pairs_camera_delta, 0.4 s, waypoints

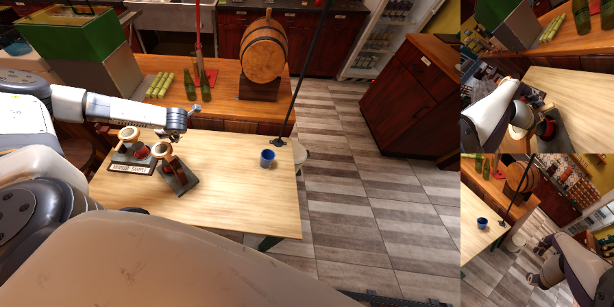R 503 -44 339, 0 58 81, -3 -81 58, 46, tips 15 16 124, 24 77 125, 7 77 125, -10 40 66, -22 40 59. L -243 -64 742, -3 54 84, 75 57 -34, 7, tips 14 -33 124, 24 -54 126, 7 -56 125, -10 -43 56, -22 -42 51. Base. Camera 1559, 0 -58 -82

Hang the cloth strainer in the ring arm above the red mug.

R: position x=+0 y=+0 z=+0 thumb thumb_x=+0 thumb_y=+0 thumb_z=+0 index index_x=+0 index_y=+0 index_z=+0 middle middle_x=+0 middle_y=+0 middle_z=+0 ring ring_x=+0 ring_y=+1 ring_z=-1 little little_x=+0 little_y=+0 little_z=+0 | L: position x=+0 y=+0 z=+0 rotation rx=+0.0 ry=+0.1 rz=+0.2 grip=+23 thumb thumb_x=+0 thumb_y=+11 thumb_z=+0 index index_x=+0 index_y=-16 index_z=+0 middle middle_x=+0 middle_y=-13 middle_z=+0 ring ring_x=+0 ring_y=+2 ring_z=+3 little little_x=+1 little_y=+2 little_z=+2 | base forward=+0 left=+0 turn_left=+0.0
